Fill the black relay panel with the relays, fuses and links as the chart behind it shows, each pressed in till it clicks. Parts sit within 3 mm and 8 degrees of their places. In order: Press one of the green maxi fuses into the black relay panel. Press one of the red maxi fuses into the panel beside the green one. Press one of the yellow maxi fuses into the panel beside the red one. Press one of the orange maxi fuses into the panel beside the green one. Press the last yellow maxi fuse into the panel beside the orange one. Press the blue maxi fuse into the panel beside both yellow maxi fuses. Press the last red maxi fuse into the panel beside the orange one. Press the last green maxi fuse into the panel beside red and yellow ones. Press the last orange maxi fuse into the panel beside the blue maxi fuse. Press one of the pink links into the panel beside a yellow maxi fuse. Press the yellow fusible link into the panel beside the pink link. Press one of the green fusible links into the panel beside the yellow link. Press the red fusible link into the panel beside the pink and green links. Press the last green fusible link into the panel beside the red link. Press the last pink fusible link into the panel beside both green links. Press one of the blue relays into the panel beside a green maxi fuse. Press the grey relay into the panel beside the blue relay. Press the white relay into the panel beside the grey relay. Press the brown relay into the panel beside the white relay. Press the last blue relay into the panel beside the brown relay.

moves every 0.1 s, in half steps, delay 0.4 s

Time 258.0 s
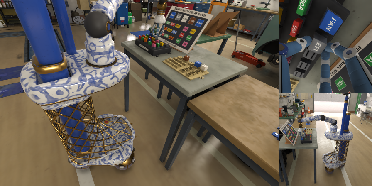C539 R542581539500600500585500553019t500461647i507503647m494503647e480507489

Ri501501500
hold
Rm499501500
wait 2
R500486500t500499500
R504472495
R514466477
R525472456e503480489
R538482436e506478487
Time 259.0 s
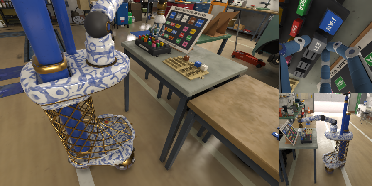C539 R542581539500600500585500553025t500459646i509505647m491505647e480507489

R547492424
R554496412
R554500409
R556500408e529488479
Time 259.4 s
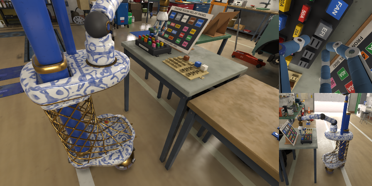C539 R545574534500600500585500553025t500459646i509505647m491505647e480504487

R556500408
R556498408
R554498409
R554500409e539498476
